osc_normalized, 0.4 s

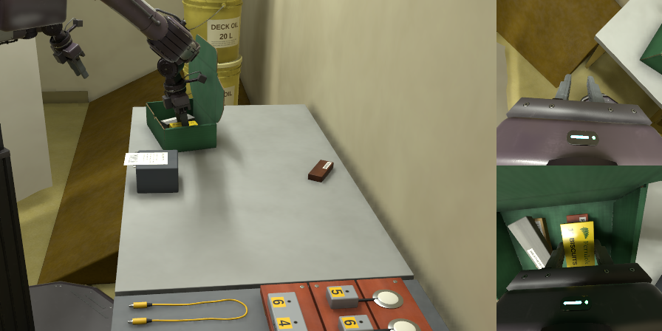R 495 -130 48, 15 -8 -98, -45 -89 1, 54. L 403 279 150, 47 0 -88, 0 -100 0, 30. Base. Camera -729 -1484 776, 68 60 -43, 67 -74 3

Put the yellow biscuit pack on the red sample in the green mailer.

[-0.001, 0.000, -0.045, 0.000, 0.000, 0.000, -0.30, 0.000, -0.002, 0.001, 0.000, 0.000, 0.000, 0.45, 0.000, 0.000, 0.000]
